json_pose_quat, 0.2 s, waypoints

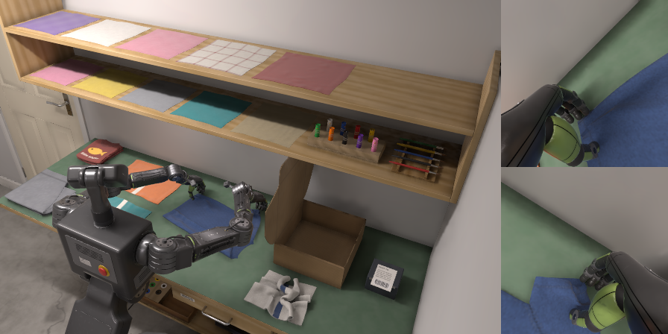R 691 -228 29, 2 -1 -100, 98 -21 2, 44, tips 15 17 125, 21 76 126, 4 77 125, -13 77 122, -28 79 109. L 664 77 29, 3 -2 -100, -98 21 -4, 44, tips 15 -17 124, 21 -76 125, 4 -76 125, -13 -77 122, -28 -79 109. Base. Camera -697 -920 1384, 73 37 -58, 46 -89 0
{"right": {"position": [0.691, -0.228, 0.029], "rotation": [0.012, 0.777, 0.629, 0.004], "gripper": 0.044, "thumb": [0.015, 0.017, 0.125], "index": [0.021, 0.076, 0.126], "middle": [0.004, 0.077, 0.125], "ring": [-0.013, 0.077, 0.122], "little": [-0.028, 0.079, 0.109]}, "left": {"position": [0.664, 0.077, 0.029], "rotation": [0.005, -0.628, 0.778, -0.019], "gripper": 0.044, "thumb": [0.015, -0.017, 0.124], "index": [0.021, -0.076, 0.125], "middle": [0.004, -0.076, 0.125], "ring": [-0.013, -0.077, 0.122], "little": [-0.028, -0.079, 0.109]}, "base": [0.000, 0.000, 0.000]}

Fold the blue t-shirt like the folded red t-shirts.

{"right": {"position": [0.691, -0.229, 0.021], "rotation": [0.013, 0.777, 0.629, -0.001], "thumb": [0.015, 0.018, 0.125], "middle": [0.004, 0.076, 0.126]}, "left": {"position": [0.663, 0.077, 0.021], "rotation": [0.005, -0.628, 0.778, -0.018], "little": [-0.027, -0.078, 0.109]}}
